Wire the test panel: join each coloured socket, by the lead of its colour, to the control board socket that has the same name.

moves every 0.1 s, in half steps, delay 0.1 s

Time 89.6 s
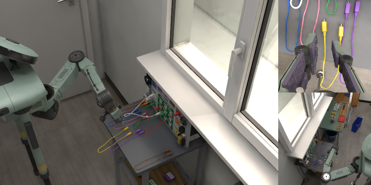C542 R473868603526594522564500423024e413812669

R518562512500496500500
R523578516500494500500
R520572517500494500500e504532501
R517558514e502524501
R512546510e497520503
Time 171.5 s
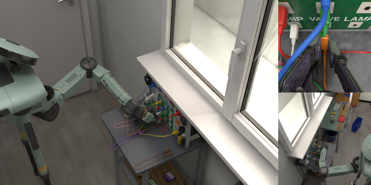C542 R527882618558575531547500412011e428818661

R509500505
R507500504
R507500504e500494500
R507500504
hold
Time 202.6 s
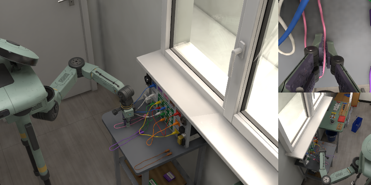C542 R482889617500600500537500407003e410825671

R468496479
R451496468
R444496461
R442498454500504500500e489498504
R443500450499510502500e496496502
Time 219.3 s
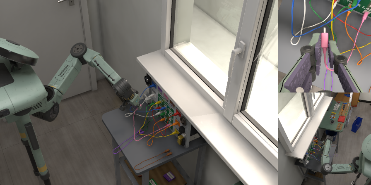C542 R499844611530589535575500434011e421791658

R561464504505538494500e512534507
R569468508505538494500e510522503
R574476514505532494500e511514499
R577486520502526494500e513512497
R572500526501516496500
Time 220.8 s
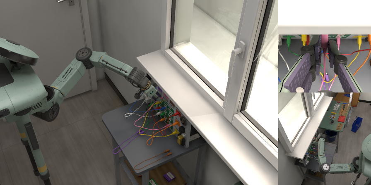C542 R526837617546585525547500412011e427799657

hold
hold
R507500504
R512500507
R514502509
R512500507
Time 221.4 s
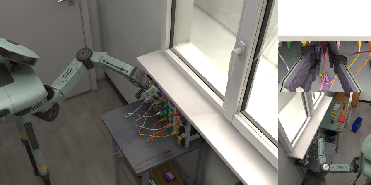C542 R527837618546585525547500412011e428799657

R509500505
R507500504
R506500502
R506500502
R504496501502500494500
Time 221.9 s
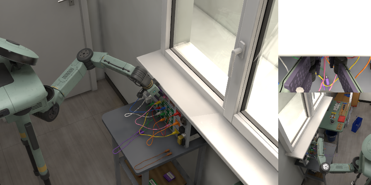C542 R529837619546585525547500412011e429800657

R503492500507500488500
R503490500508502484500
R502488501508502484500e484490507
R503490503508500484500
R504492501507500485500
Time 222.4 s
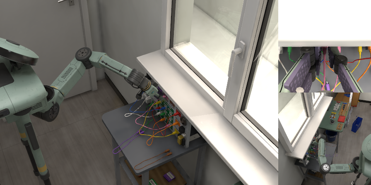C542 R529836619553580529547501412011e427799658

R506496502505500488500
R510500503
R513502506
R516504508
R519504508
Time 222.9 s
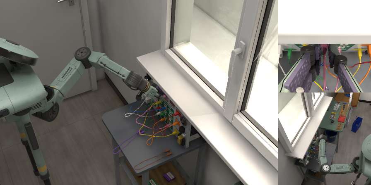C542 R530835619557576531548500412011e426799658

R516506508
R516506508
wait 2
R512504505
R507504504
R503504500
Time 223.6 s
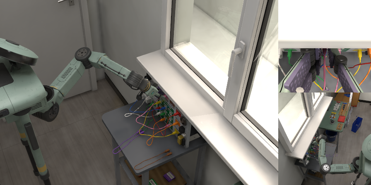C542 R530835620557576531547500412011e426799658

R498502499
hold
hold
R498502499499502502513
hold
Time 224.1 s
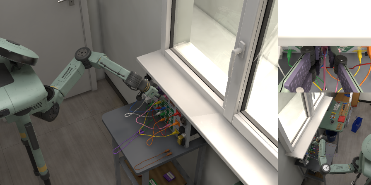C542 R530836620558575531547500412011e426799659

R500500500500500500500
hold
hold
hold
R476482488500500503489e491480498
R451464475498498506500e484468497
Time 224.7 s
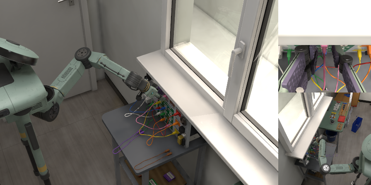C542 R530836619558575531547500412024e426799659

R430452463493492512500e488462493
R420456455489486520500e496464486
R414470447485484524500e503468484
R409492440484484526500e507480485
R415522440483484527500e515496489
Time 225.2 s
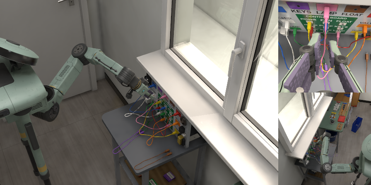C542 R513826610546584529554500416013e423791657

R428552443483484527500e519512492
R441576446481484526500e525526495
R451588449482484524500e527536499
R457590454481484523500e527546502
R457594454479484522500e526556503
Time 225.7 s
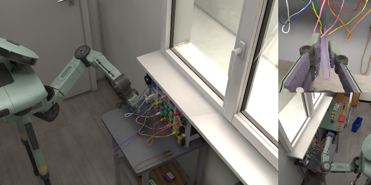C542 R495840595524595520565500424013e428794655

R462592455479484522500e522558505
R462590455479486522500e517556504
R463582459480486517500
R470566467483488514500
R483540480
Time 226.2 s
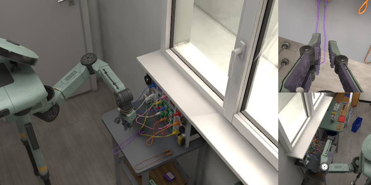C542 R485863584504600505575500434013e433808656

R494516492496498505500
hold
hold
R502498501
hold
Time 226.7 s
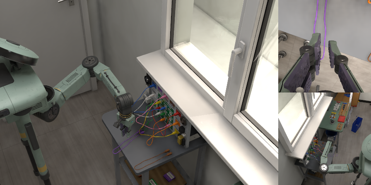C542 R483868581500600501577501436013e434813657

R502498501
R502498501
hold
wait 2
R500532500498498499500
R500566500
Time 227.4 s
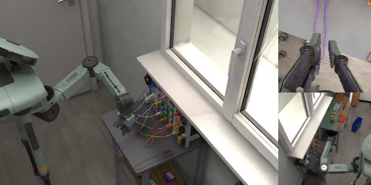C542 R483868582500600501577500436013e434813657

R500584500500496500500e502536504
R501576498
R501564498
R500548500
R500528500
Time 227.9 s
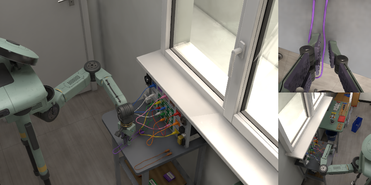C542 R483887581500600500578500438013e435821657

hold
hold
R500504500500500500494
R500504500500500500494
R500504500500500500494
hold
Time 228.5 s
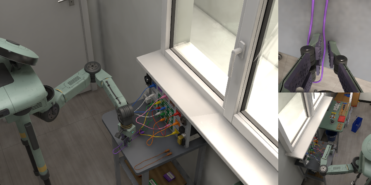C542 R483889581500600500578500437008e435823657

R500502500500500500495
hold
hold
hold
hold
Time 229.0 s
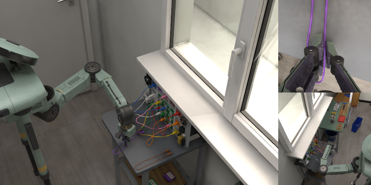C542 R483889581500600500578500437003e435823657

hold
R485498480500504500500
R472496459500510500500
R470494439500518500500e533492470
R481496432500526500500e542490462
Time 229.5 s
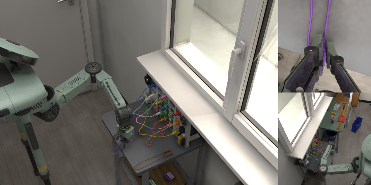C542 R481889577500600500576500435003e436823656

R490498430500530500500
R497498435500528500500
R499502460500518500500
R500500484
hold
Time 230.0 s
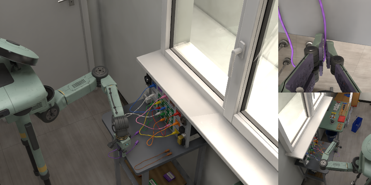C542 R478888562500600501560501420003e447822646

hold
hold
hold
R500502500
hold
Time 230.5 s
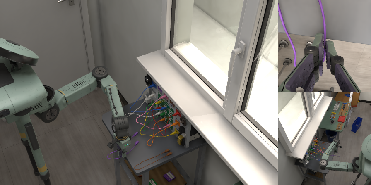C542 R478888562500600500560500420003e447823646

hold
hold
R498500499500500500517
hold
hold
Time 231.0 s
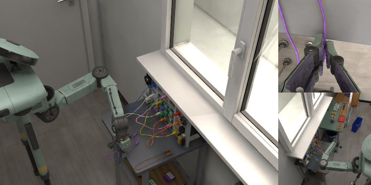C542 R478888562500600500560500420004e447823646

hold
hold
hold
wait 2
R500474503500500500504
R500448503501498498500
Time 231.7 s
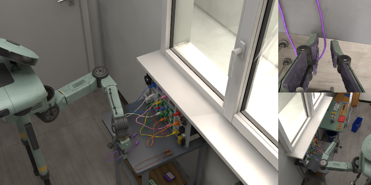C542 R478888561500600500560500420020e447823646

R505434504506488492500
R509442508511480486500e502446491
R519450518515476481500e501440486
R525456526517476483500
R533464532517474483500
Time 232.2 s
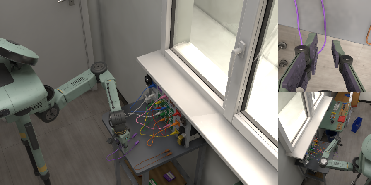C542 R480875564508599508569500427024e446812645

R538472536518474484500
R541480539520476485500
R538486536519478487500
R524494525512486492500
R508498509
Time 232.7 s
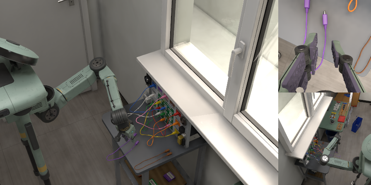C542 R489868573518595527583500444024e447803641

hold
hold
R506532508e500508503
R513562519e500524510
R518578525e501534511
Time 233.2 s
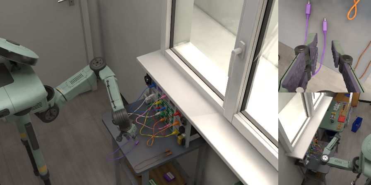C542 R491869574518594529584500446024e447803641

R516572524
R513560519
R509546515
R505524507
hold
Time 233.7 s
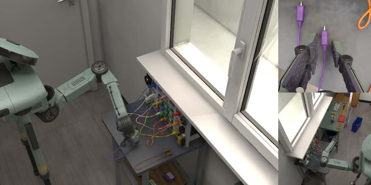C542 R494887580518594529584500446024e447812643

hold
R502504501498500499476
hold
hold
R500504500501500498500
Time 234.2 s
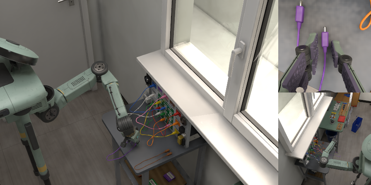C542 R494887580518594528584500446019e447812644

hold
hold
R501504498
hold
hold
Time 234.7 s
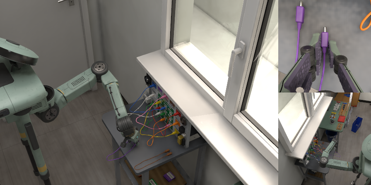C542 R494887580518594529584500446011e447812644

hold
R502466501500506500500
R503426505500514500500e480456512
R507396511500520500500e470444517
R516390516501524498500e466446519
R531394523501532498500e463454519
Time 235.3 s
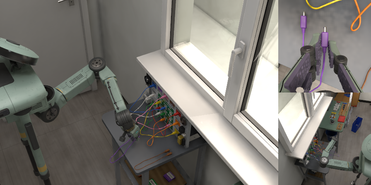C542 R495875581521594527579500439011e444805646

R546404533503538497500e464466522
R561418542504540495500e468478520
R573438550504536495500e476488516
R583474553504528495500e490506512
R586506553504520495500e502520507
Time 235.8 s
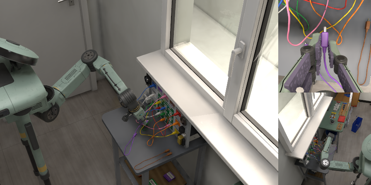C542 R507852590531593521556500417011e435797651

R578538547503512497500e512532502
R566552536501506496500
R554560529
R545562524
R536558519
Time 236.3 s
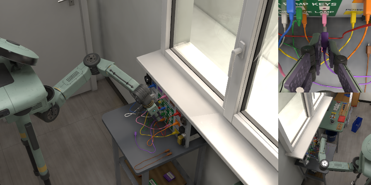C542 R526860602535592519547500412011e438805651

R530552514e512522495
R519534508e509512495
hold
hold
hold
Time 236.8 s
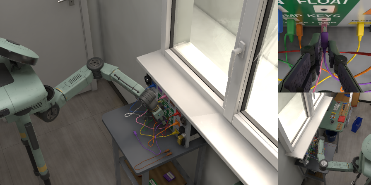C542 R533870605536592519547500412011e441811651

R505500504
R509500508502502501500
R512500507
R511500506
R507500504
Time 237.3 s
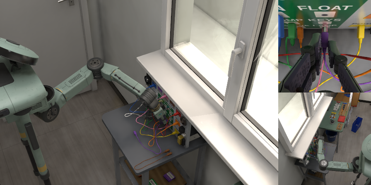C542 R534870606535592519547500412011e441811650

R507500504
R507500504
R506500502500500497500
R504498501505500488500
R503496500509500479500
